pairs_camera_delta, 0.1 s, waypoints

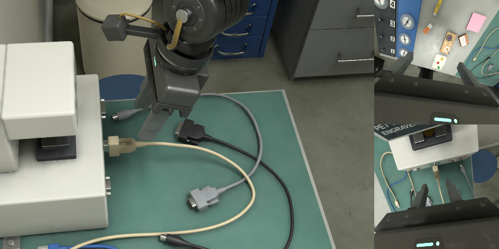R -57 -11 761, -38 59 71, -15 -80 59, 45. L 58 307 342, -7 61 79, -25 -78 57, 110. Camera 731, 7 -61 -79

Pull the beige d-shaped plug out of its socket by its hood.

R: position x=-5 y=+4 z=+6 rotation rx=-0.5 ry=-1.1 rz=+1.2 | L: position x=+0 y=+0 z=+0
